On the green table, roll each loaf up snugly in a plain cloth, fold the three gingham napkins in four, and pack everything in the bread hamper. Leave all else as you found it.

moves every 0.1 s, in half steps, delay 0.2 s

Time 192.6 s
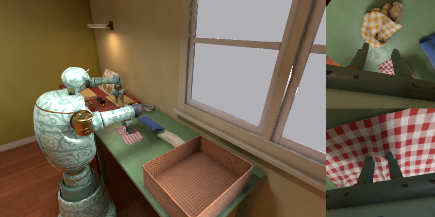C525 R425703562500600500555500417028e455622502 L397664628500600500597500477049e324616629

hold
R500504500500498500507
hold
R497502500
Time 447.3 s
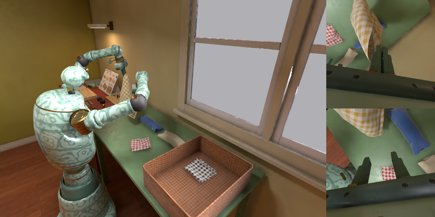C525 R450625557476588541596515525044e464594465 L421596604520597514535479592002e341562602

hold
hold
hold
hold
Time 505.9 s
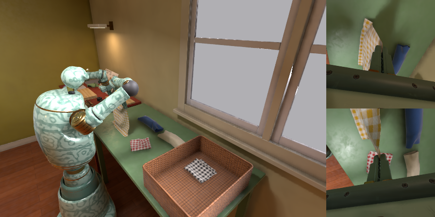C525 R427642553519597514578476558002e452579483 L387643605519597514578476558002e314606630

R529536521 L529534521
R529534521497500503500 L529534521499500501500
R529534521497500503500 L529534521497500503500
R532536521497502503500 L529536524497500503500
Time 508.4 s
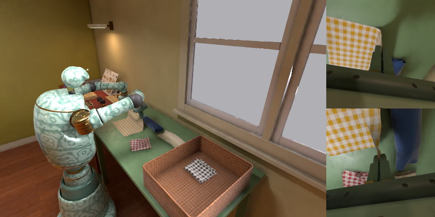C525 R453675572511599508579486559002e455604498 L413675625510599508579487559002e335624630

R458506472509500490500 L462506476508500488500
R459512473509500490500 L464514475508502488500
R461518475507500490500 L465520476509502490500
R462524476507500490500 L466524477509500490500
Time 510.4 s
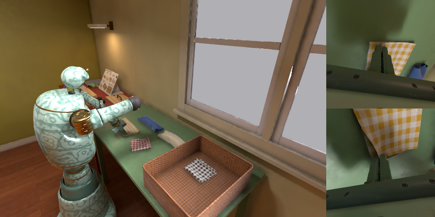C525 R421700552538588529571452552002e452612504 L384700606538588529570452552002e303638628

hold
R500500497 L497500497
R501502496500500500510 L496500496500500500510
R503500500500500500508 L499498499500500500508
R504496504501500499508 L503496503500500500506
R507494504 L506496505
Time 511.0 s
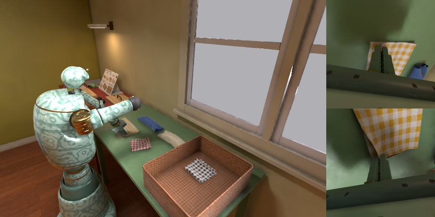C525 R421700552538588529571452552010e452612504 L384701606538588529570452552012e303638628

R506494503500500500508 L507496504500500500512
R506494503 L507494504
R504496504 L506494503e506492503
R503496503 L503496503
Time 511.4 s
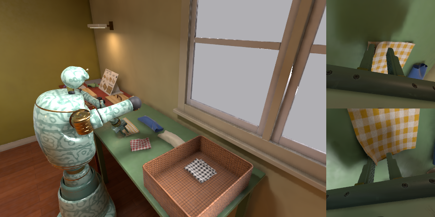C525 R423699553538588529570452552026e452611504 L385700606538588529571452552027e303638628

hold
hold
R500500500
hold
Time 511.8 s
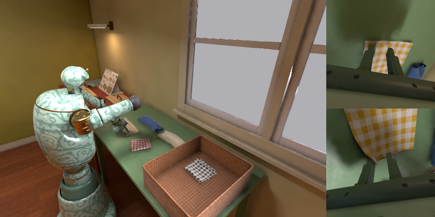C525 R424699553538588529571452552026e452611503 L386699607538588529571452552027e304637628

hold
R493484493499500501500 L493484496497500503500
R487470488497502503503 L487470493493500507503
R485458484495504506500 L486460495491504513500
R489456482493508510500 L489458498489510517504
R498460482496516513500 L494462500491518519500
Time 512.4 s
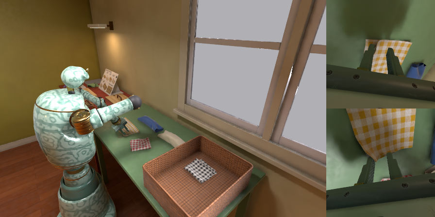C525 R422695552537588528571453552029e452608503 L385696606536589527572455553027e303635629

R503466481498522514504 L499468504497526519506
R509470481498524517500 L503476506498530517500
R510472480498526517500 L507478507498530517500
R513476477498526517500 L507480510498530517500
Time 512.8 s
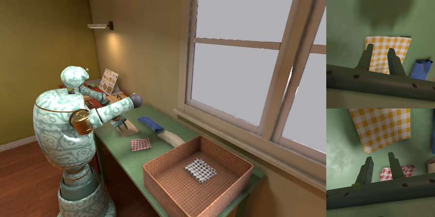C525 R421687548531592522580462546033e455604497 L383688607526595518583468545033e304630630

R515480475498524517503 L507484510496530516503
R516484477498524514500 L507490507496530516500
R516486477498526514500 L507494507499530516500
R516488477499526513500 L507496507500530511500
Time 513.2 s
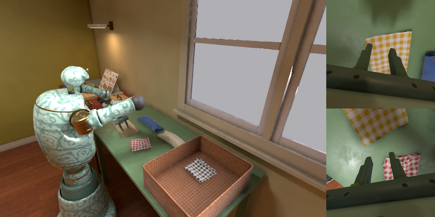C525 R424682543522596515592474530036e460604488 L385684609518598511595480525036e308627631

R516488479500526508500 L509498505499532507500
R516490479500528506500 L507500504499534504500
R516492479500528506500 L506502505500534503503
R519492479500526506500 L507502504500532503500
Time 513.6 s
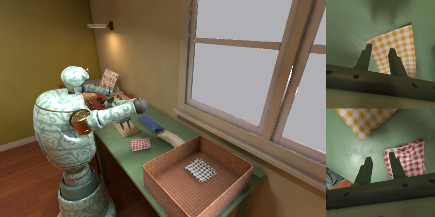C525 R428679539516598511598483511036e464605479 L387683610511599507599489502036e312627631

R522492479499526504503 L507502504499532504500
R522492479497528506500 L510504504499534504500
R520492481500528506500 L510504504499534501500
R523494481500526506500 L509506502499534501500
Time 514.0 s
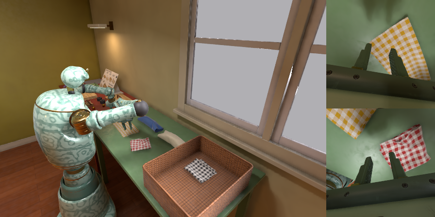C525 R432677534514599508599487491036e466606473 L388684611510599503597491477039e313628631

R525494479500526506500 L509508502499534504500
R526494480500528506500 L509510502499534504500
R528494482500528506500 L511510502500534503503
R528496482499526504500 L511514502500534503500
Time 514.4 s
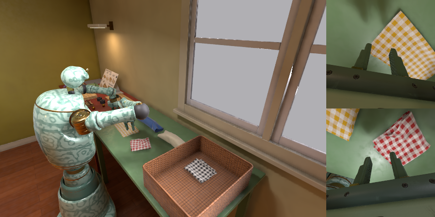C525 R437676530510599506595492471039e467607466 L390686612508600500588493452039e316630631

R526496480499526504500 L510516501499534504500
R529498480500528506500 L510518501499532504500
R529498480500526506500 L510520501500532503500
R522498485499520504500 L508518500499526501500
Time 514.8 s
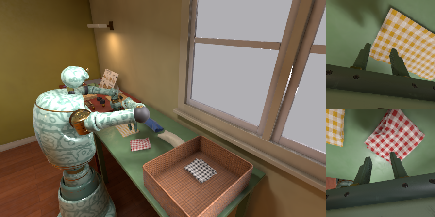C525 R443675526507600504588495452039e468608459 L393689612505600498572495431042e320632631

R515498489500514503500 L506512500499518501500
hold
R501498499500502500500 L500500500
R500498500
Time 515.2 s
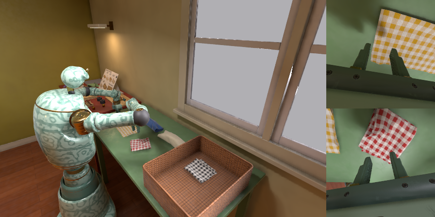C525 R448675523504600503579499439039e468609453 L395692613502600496558496419042e322635630

hold
R500500500
L499500501 B500499500
L496500504 B500497500
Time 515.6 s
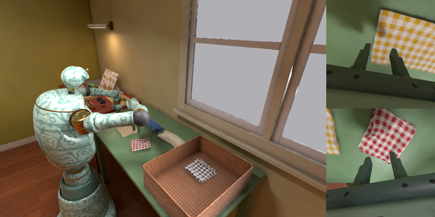C525 R449675523504600503578499438039e468609453 L395693613502600496557496418042e323635630

L493498507 B500495500
L491498510 B500493500
L488498513 B500492500
L486500515 B500490499
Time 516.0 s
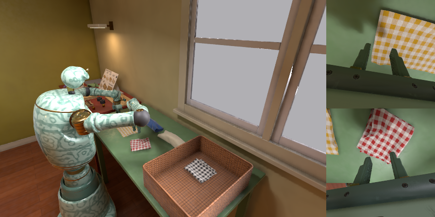C525 R450675522504600503578499438039e469609452 L395693613502600496557496418042e322635629

L484500518 B500488499
L484498521 B500487500
L483498522 B500486500
L480500525 B500485499
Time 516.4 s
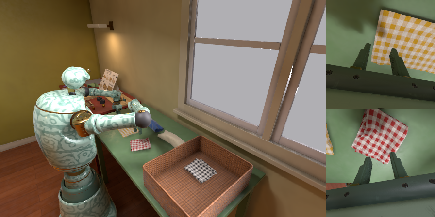C525 R453675518504600503578499438039e471609448 L395693613502600496557496418042e322635626

L480498525 B499485499
L480498525 B499484500
L477498525 B500484500
L480500525 B500484500
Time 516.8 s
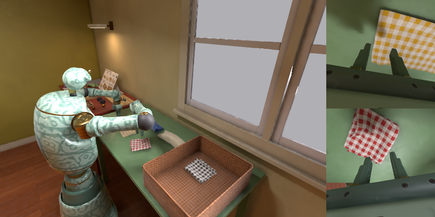C525 R456675512504600503578499438039e475609443 L395693613502600496557496418042e321634621

L481500523 B500485499
L480498522 B500485499
L483498522 B500486500
L484500521 B500487500
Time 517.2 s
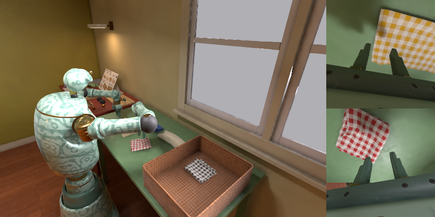C525 R460675506504600503578499438039e479609437 L395693613502600496557496418042e321633615

L485500519 B500488499
L485500516500498500500 B500490499
L489498512 B500492500
L491498510 B500494500
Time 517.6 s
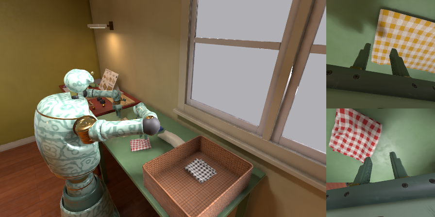C525 R464675502504600503578499437039e482609432 L395693613502600496557496418042e321632610

L493500507 B500495500
hold
hold
hold
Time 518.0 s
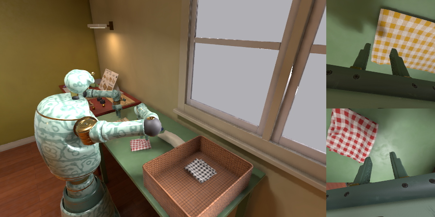C525 R465675500504600503578499437039e484609430 L395693613502600496557496418042e321632607

L499510499
L500522497
L500534497
L499540499
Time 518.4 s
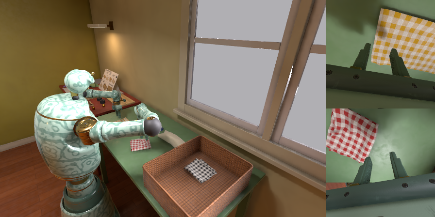C525 R465675500504600503578499437039e484609430 L395694612502600496557496418042e321632607

L500532497
L500522497
L500510500
hold
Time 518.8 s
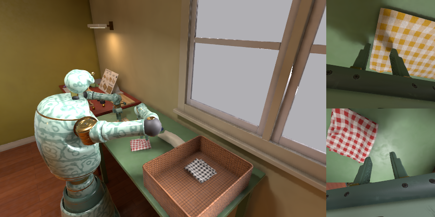C525 R465675500504600503578499437039e484609430 L395702612502600496557496418042e322635607

hold
L499500499
L499508499
L500514500
L500512500
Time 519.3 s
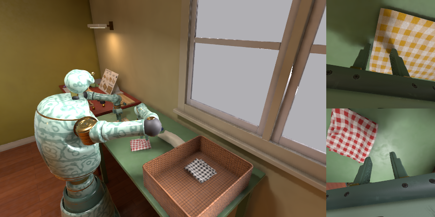C525 R465675500504600503578499437039e484609430 L395703612502600496558496418042e322636607

L500508500
L500508500500500500500
hold
L500506500
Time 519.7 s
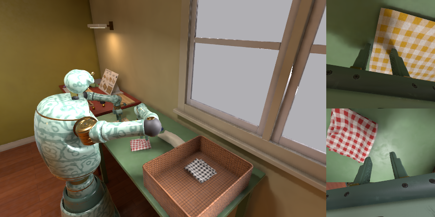C525 R465675500504600503578499437039e484609430 L395704612502600497558496418042e322636606

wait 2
L501506499500500500494
L501504496
L503504494500500500491
L503506494
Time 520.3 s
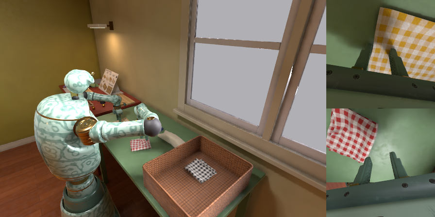C525 R465675500504600503578499437039e484609430 L395704612502600497558496418036e323637607

L503506494500500500496
L504506493
L504504493499500501493
L504506493
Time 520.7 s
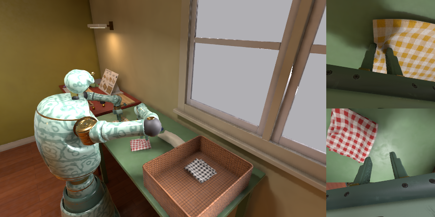C525 R465675500504600503578499437039e484609430 L396704611503600497558496418023e323637607

L503506494500500500494
L504506493
L504506493499500499495
L502506491
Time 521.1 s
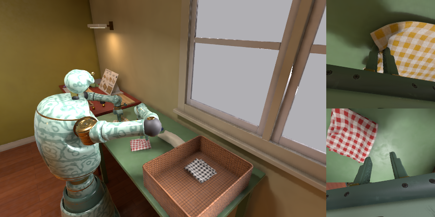C525 R465675500504600503578499437039e484609430 L397704610503600497558496418012e324637607

L502506491499500501495
L504504493499500501495
L503506494
hold
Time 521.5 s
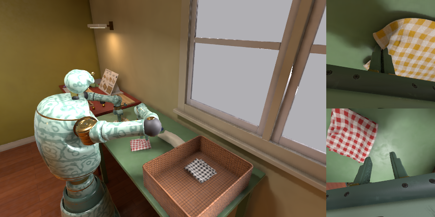C525 R465675500504600503578499437039e484609430 L397704609503600496558495419003e324637607

hold
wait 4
L501488496503500503500
L504476493506502505500
L509464487512502508500
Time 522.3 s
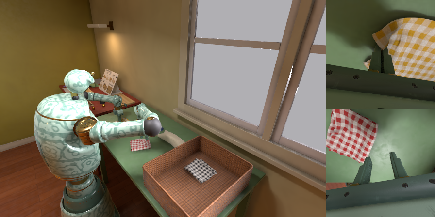C525 R465675500504600503578499437039e484609430 L398704609503600496558495419003e324637607

L512456481516502509500
L516452477515502511500
L517454475515500511500
L519458474513500509500
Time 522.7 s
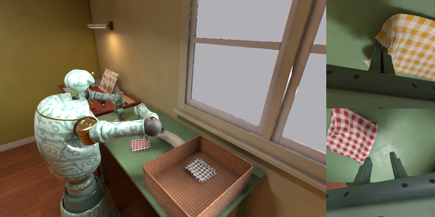C525 R465675500504600503578499437039e484609430 L399697606498600504557505418003e328635608

L520460469512500508500
L521462468512502508500
L521464468512502508500
L519474474509500508500
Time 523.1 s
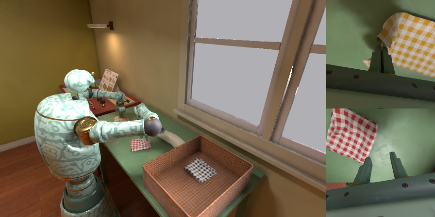C525 R465675500504600503578499437039e484609430 L403688600491599514556517419003e337631608

L512482481506500505500
L505492491
hold
hold
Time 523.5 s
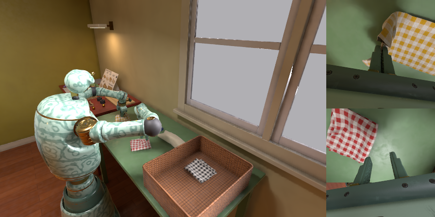C525 R465675500504600503578499437039e484609430 L407682595486597521554526420003e347627608

L499498499
hold
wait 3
L508496488503500503500
L517492472509502505500
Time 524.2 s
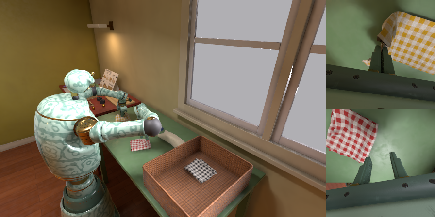C525 R465675500504600503578499437039e484609430 L407682594486597521554526420003e347627608

L525492461514502508500
L531496455516502509500
L531502452516502512500
L531508452516502512500
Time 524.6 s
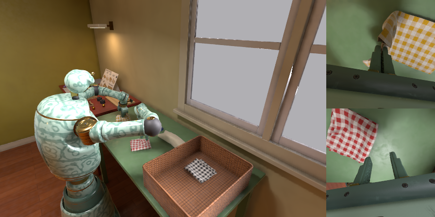C525 R465675500504600503578499437039e484609430 L410681589482595527552532421003e355624607

L529516453517502511500
L528522458517500511500
L527528459517500511500
L525532461516500509500
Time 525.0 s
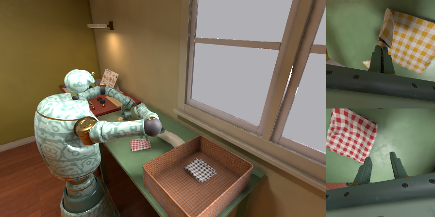C525 R465675500504600503578499437039e484609430 L417683579475589539548546425003e373620600

L524534462516500509500
L523536464516500509500
L521540465514500508500
L518542468510502507500
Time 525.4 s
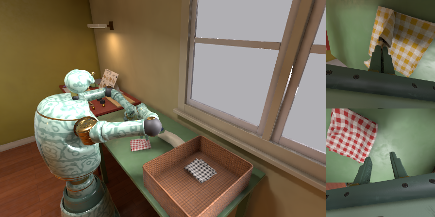C525 R465675500504600503578499437039e484609430 L423690571468580550544559432003e388622588

L515534475507502504500
L509524484504500501500
L504512493
L500504497500500500500
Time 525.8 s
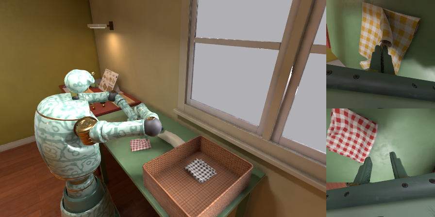C525 R465675500504600503578499437039e484609430 L427698564463574557540568438003e398627577

hold
hold
L495492506500500500512
L491486513500500500539
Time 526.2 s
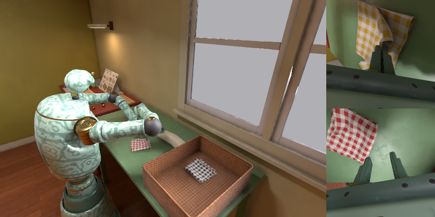C525 R465675500504600503578499437039e484609430 L427700563463573557540568438003e399629575

L491482513
L493480507
L504484493499500499500
L515490478497502497500
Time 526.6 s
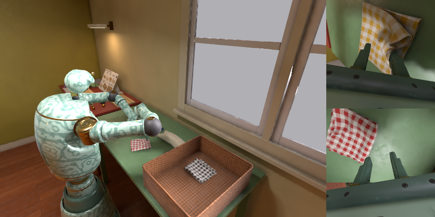C525 R465675500504600503578499437039e484609430 L426698565463573557540568438042e397627578

L518494468496500499500
L520494467496500499500e513506480
L517492472494500495500
L512490481488500492500
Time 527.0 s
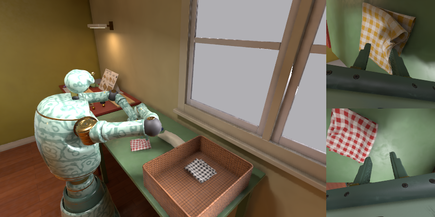C525 R465675500504600503578499437039e484609430 L428695561464575556540566437042e399625576

L507482490481500488500
L501474496477500484500
L499468499475500483500
L499464501477500484500
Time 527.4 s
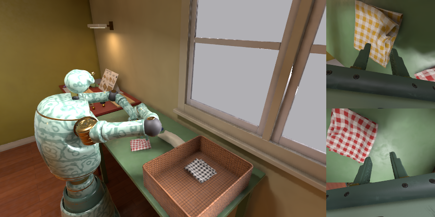C525 R465675500504600503578499437039e484609430 L431693557469581549544558431042e398625577

L500464500480500487500
L500466500481500488500
L499474499486500492500
L497482500491500495500
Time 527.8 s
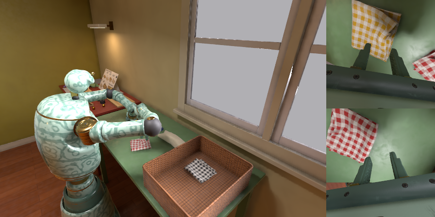C525 R465675500504600503578499437039e484609430 L432686557479592534549540423042e390623587

hold
hold
hold
R493500510500502500503 L492492512497492497503
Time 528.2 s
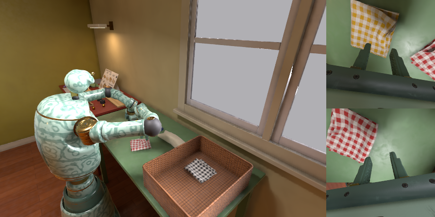C525 R465675500504600503578499437039e484609430 L431681557484595527551531420042e386623590

R485500522500504500500 L484486523497482494506
R477500534501506501500 L477482536498474490500
R473502538500506503500 L474480544497470489504
R472502539500506503500 L474478546497468489500
